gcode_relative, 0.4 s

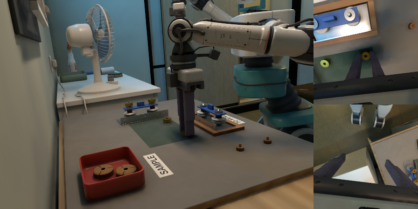R 372 8 253, 0 0 -100, 0 100 0, 128. L 336 530 34, 0 0 -100, -46 89 0, 25. Base. Camera 295 1189 273, 17 -95 -24, -98 -16 -8

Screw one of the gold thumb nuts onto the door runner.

T2 G91 G1 X-0.1 Y0.0 Z15.9 A0.0 B0.0 C0.2 S0.0
